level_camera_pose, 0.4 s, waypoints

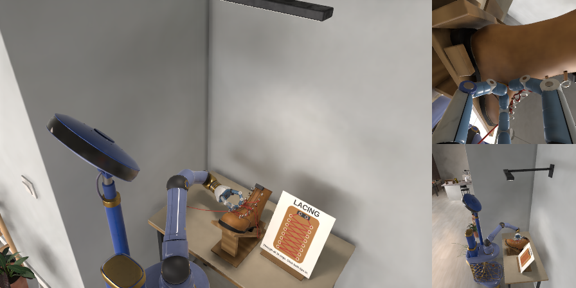R 136 1220 1211, 67 11 -73, 9 -99 -7, 10, tips 0 -3 130, 15 9 133, -15 9 133. Base. Camera 2174, 1 57 82, 100 -2 0
R534805553567511427509401493010t500500500i500500500m500500500 B500500500

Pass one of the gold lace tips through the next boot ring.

R534805553567511427509401493014t500515489
